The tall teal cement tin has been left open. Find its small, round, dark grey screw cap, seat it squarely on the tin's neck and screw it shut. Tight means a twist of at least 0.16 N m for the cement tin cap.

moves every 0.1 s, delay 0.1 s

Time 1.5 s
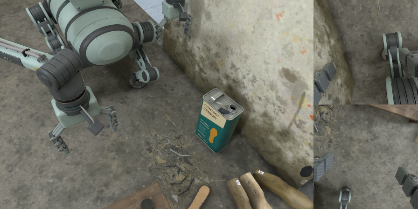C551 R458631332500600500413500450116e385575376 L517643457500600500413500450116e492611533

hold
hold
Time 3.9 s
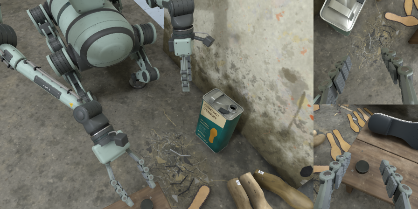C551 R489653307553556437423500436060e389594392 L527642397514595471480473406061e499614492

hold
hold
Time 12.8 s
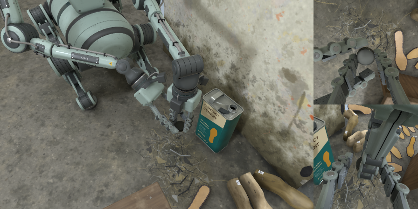C551 R517654364568556452443500418054e393607410 L520654362500600500582500443034e492589442

R480497512500500500504 L514492497500499500500
R470494517e467503505 L520490499
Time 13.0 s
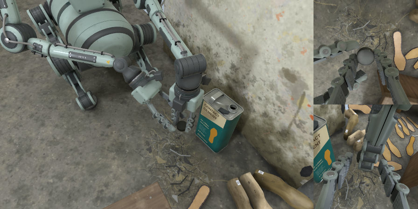C551 R513654366568556453443500418054e389608412 L523653361500600500582500443034e494587441

R464491517500500500506 L527489505500499500500
R462489515 L535488511500498500500
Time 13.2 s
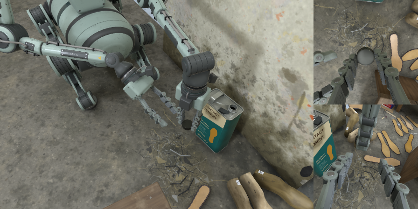C551 R505652370568556453443500418056e380608413 L529650362500600500583500444034e497586441

R464488511 L540489517
R469487506 L540491521500498500500
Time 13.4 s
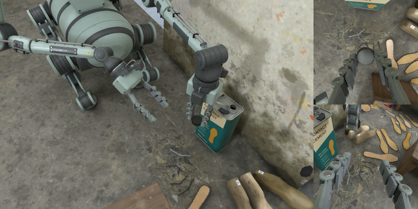C551 R497649373568556453443500418060e371608414 L538648365500600500583500445034e502587442

R476488502 L539494523500498500500e521506514
R482491499 L538496524500498500500e522505515
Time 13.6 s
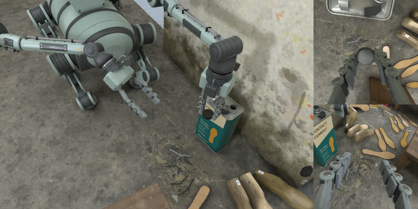C551 R491646374568556453443500418060e365606414 L546646370500600500584500446034e506588445

R489495499 L538497525500498500500
L538498526501498500500
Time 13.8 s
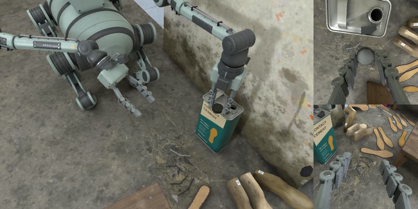C551 R488645373568556453443500418060e362605413 L555645376500600500585500448034e510589449

L535501525501498500500
R500500499 L529502522
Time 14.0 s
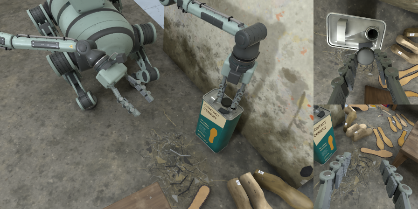C551 R488645373568556453443500418060e362605413 L563645382499600500586501449034e514589451

L523502518500499499500
L518502513500499499500
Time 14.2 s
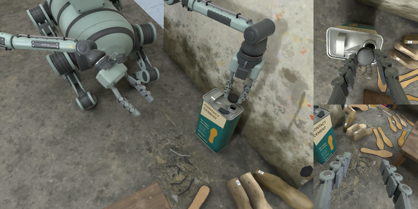C551 R488645373568556453443500418060e362605413 L568646386500600500586500450034e517590454

L511502508
hold
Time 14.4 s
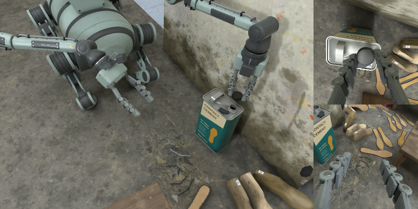C551 R488645373568556453443500418060e362605413 L571646388500600500587500450034e518590455

hold
hold
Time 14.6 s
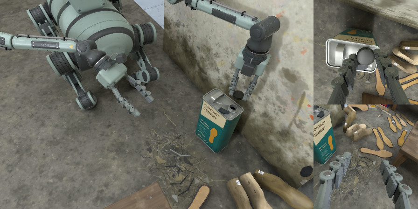C551 R488645373568556453443500418060e362605413 L571646388500600500587500450034e518590455

hold
L496505493
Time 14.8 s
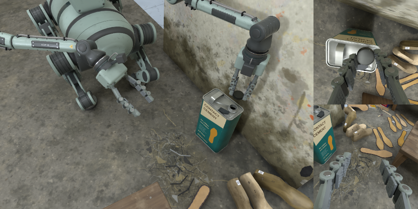C551 R488645373568556453443500418060e362605413 L571646388500600500587500450034e518590455

L492511486
L492514486
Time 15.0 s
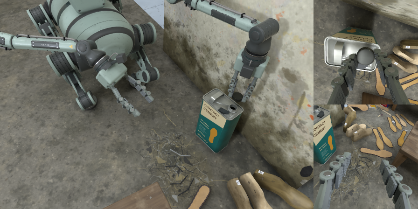C551 R488645373568556453443500418060e362605413 L569649385500600501586500450034e518588453

L495514491
L498512496
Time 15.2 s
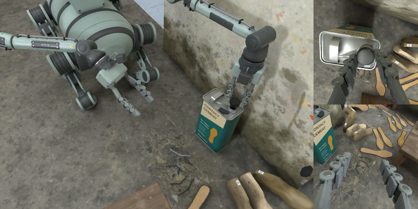C551 R488645373568556453443500418060e362605413 L568652383500600501587500450034e517587451

L499510499
L500509500
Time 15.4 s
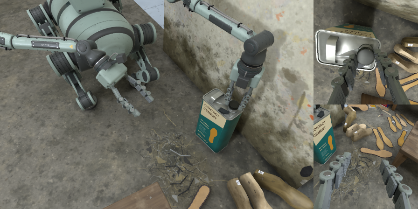C551 R488645373568556453443500418060e362605413 L568654383500600500587500450034e517587451

L500508500
L500506500
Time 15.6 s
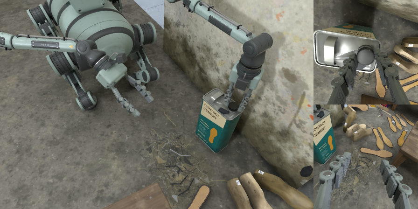C551 R488645373568556453443500418060e362605413 L568656383501600500587500450034e517587451

hold
hold
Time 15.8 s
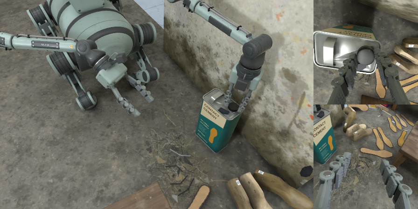C551 R488645373568556453443500418060e362605413 L568656383500600500587500450034e517587451

L499502499500513500500
L499502500500528501500
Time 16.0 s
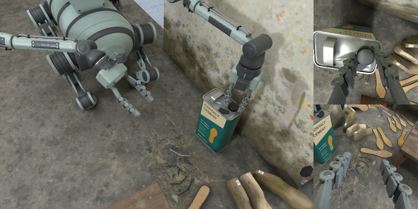C551 R488645373568556453443500418060e362605413 L568656383501600500582500443034e518587451

L499502500500540501500
L499502500500548500500
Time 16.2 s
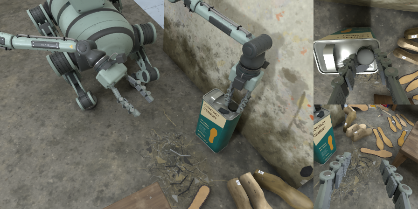C551 R488645373568556453443500418060e362605413 L568656383501600500562500422034e519587452

L499502500500551501500
L499502500500552501500
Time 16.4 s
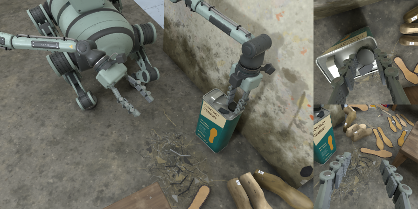C551 R488645373568556453443500418060e362605413 L568656383501600500529500404034e520587453

L499502500500552500500
L499502500501552500500
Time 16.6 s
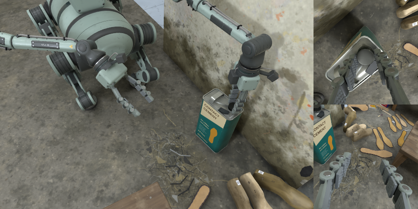C551 R488645373568556453443500418060e362605413 L568656383501600499490499401034e521587455

L499502500501553500500
L500502501500553500500
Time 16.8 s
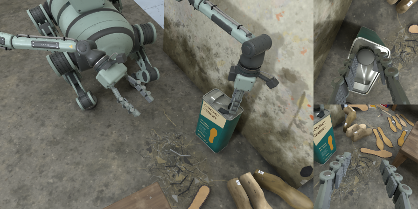C551 R488645373568556453443500418060e362605413 L568656383501600500452500412034e523587455

L500502501501552500500
L500502500501552500500
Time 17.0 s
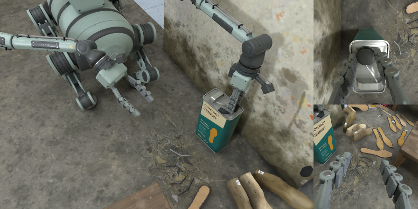C551 R488645373568556453443500418060e362605413 L568656383500600499422500438034e525586456

L500502500501553500500
L500502500500553500500
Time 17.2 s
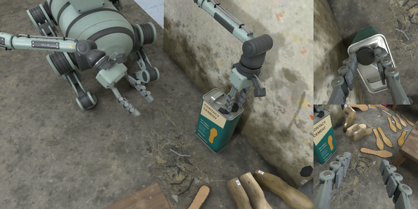C551 R488645373568556453443500418060e362605413 L568656383500600500404500473034e526585457

L500502500500552500500
L500502500500552499500
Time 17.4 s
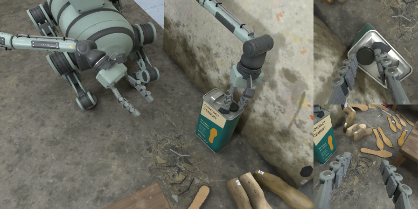C551 R488645373568556453443500418060e362605413 L568657383499600500401499513034e528585457

L500502500500552499500
L500502500500552499500
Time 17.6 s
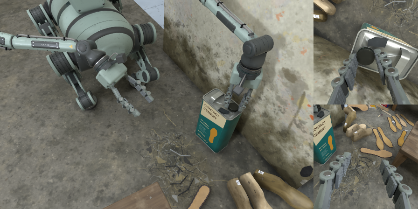C551 R488645373568556453443500418060e362605413 L568657383500600500413500550034e529584458

L500502500500552499500
L500502500500552500500
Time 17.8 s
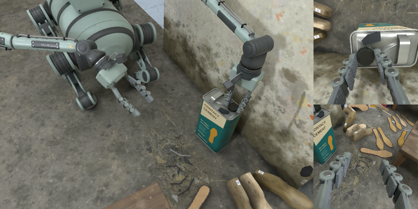C551 R488645373568556453443500418060e362605413 L568657383500600500439499579034e531583458

L500502500499552500500
L500502500499551500500
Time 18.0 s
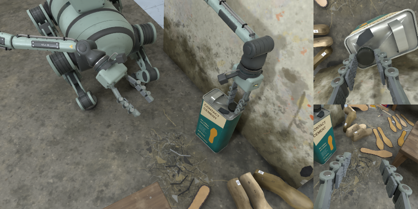C551 R488645373568556453443500418060e362605413 L568657383500600500475500597034e532582458

L500502499499546500500
L500502499499541500500
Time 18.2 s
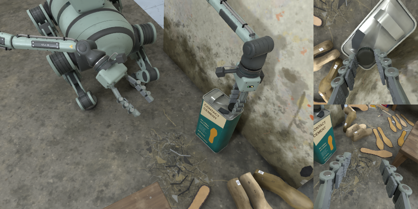C551 R488645373568556453443500418060e362605413 L568657383500600501510499599034e533581458

L500501499499534500500
L500501499499528500500
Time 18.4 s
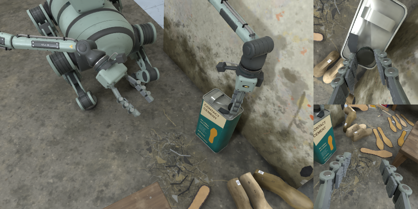C551 R488645373568556453443500418060e362605413 L568657383500600501536499593034e533580458

L500501499499523500500
L500501499499517500500
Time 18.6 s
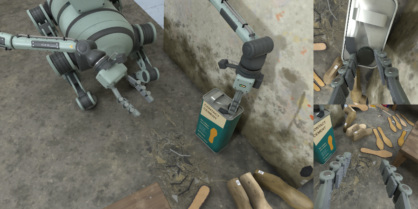C551 R488645373568556453443500418060e362605413 L568657383500600501551499586034e534580458

L500501500499510500500
hold
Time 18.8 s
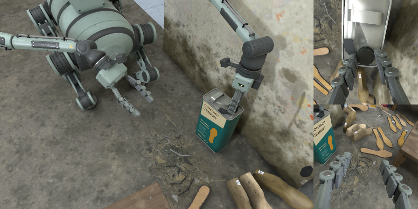C551 R488645373568556453443500418060e362605413 L568657383500600500557500582034e534580459

hold
L500501500500502501518
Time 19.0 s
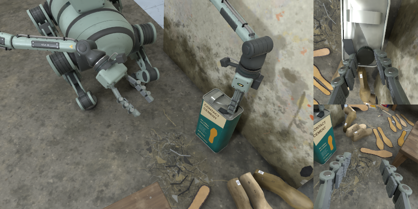C551 R488645373568556453443500418060e362605413 L568657383501600500557500582034e534580459

hold
hold
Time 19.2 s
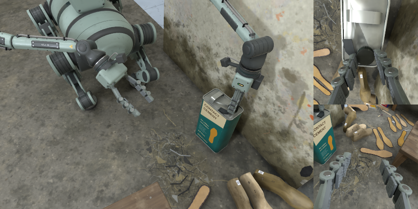C551 R488645373568556453443500418060e362605413 L568657383500600500558500582034e534580459

hold
hold
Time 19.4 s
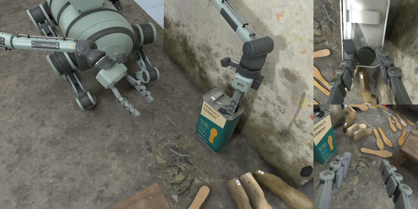C551 R488645373568556453443500418060e362605413 L568657383500600500558500581052e534580459

hold
L500498500
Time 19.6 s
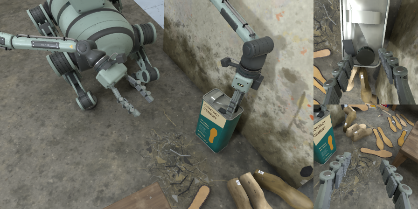C551 R488645373568556453443500418060e362605413 L568657383500600500559500581052e534580459

L500490500
L498481499500500500508
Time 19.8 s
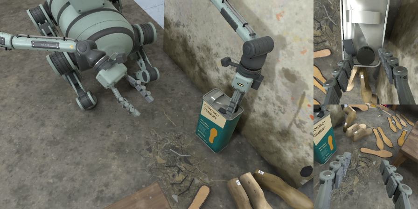C551 R488645373568556453443500418060e362605413 L568655383500600500559500581052e535580460

L488473493
L477469487
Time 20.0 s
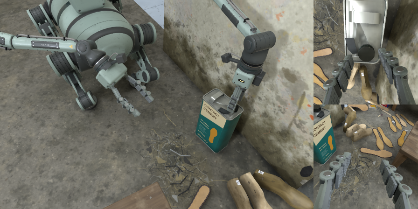C551 R488645373568556453443500418060e362605413 L566649381500600500559500581052e535580461

L469469481
L466473480
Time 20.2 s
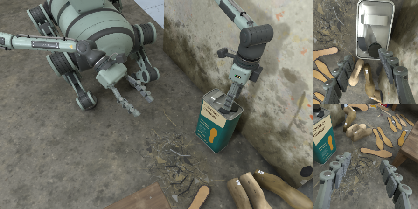C551 R488645373568556453443500418060e362605413 L559642377500600500559500581060e535580459

L470480483
L477488487
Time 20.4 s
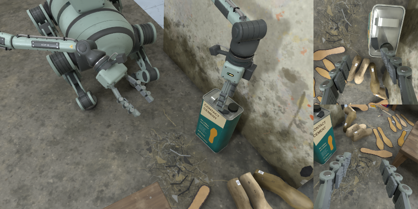C551 R488645373568556453443500418060e362605413 L552638373500600500559500581060e533579456

L488494493
L496498498
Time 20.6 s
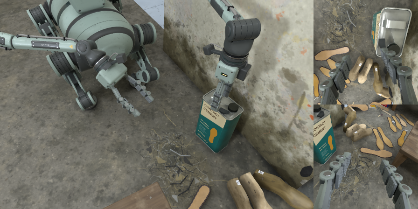C551 R488645373568556453443500418060e362605413 L549636372500600500559500581060e532579455

L500500500
hold
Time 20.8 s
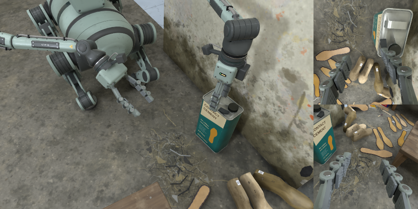C551 R488645373568556453443500418060e362605413 L549636372500600500559500581060e532579455

hold
hold
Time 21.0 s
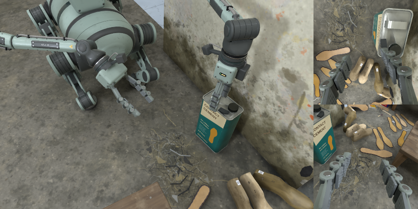C551 R488645373568556453443500418060e362605413 L549636372500600500559500581060e532579455

hold
hold
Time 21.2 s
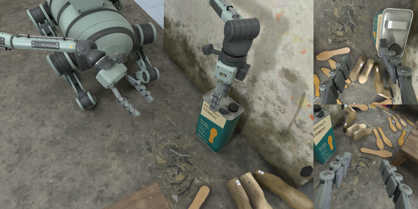C551 R488645373568556453443500418060e362605413 L549636372500600500559500581060e532579455

L500500500
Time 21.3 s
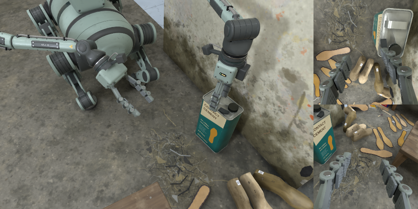C551 R488645373568556453443500418060e362605413 L549636372500600500559500581060e532579455

done
